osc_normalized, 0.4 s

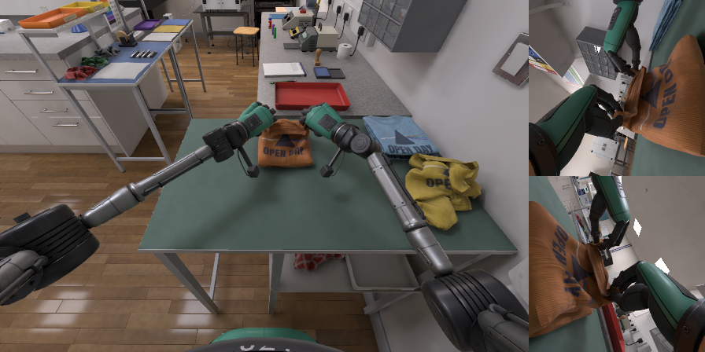R 675 -138 986, 80 8 -59, 36 73 58, 0, tips 17 44 123, 23 58 126, 4 55 125, -12 50 122, -28 52 110. L 671 -1 988, 80 -9 -59, -32 77 -55, 1, tips 16 -45 121, 22 -61 125, 4 -60 124, -12 -56 122, -28 -58 109. Base. Head 0 45. Camera 104 0 1376, 67 0 -74, 0 -100 0

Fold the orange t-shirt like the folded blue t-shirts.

[-0.134, 0.007, 0.129, 0.012, -0.132, 0.045, 1.00, 0.000, 0.000, 0.000, 0.000, 0.000, 0.000, 0.000, 0.000, 0.000, 0.000, 0.000, 0.000, 0.000, 0.000, 0.000, -0.134, 0.001, 0.131, -0.013, -0.129, -0.036, 0.99, 0.000, 0.000, 0.000, 0.000, 0.000, 0.000, 0.000, 0.000, 0.000, 0.000, 0.000, 0.000, 0.000, 0.000, 0.000, 0.000, 0.000, 0.000, 0.000, 0.000]
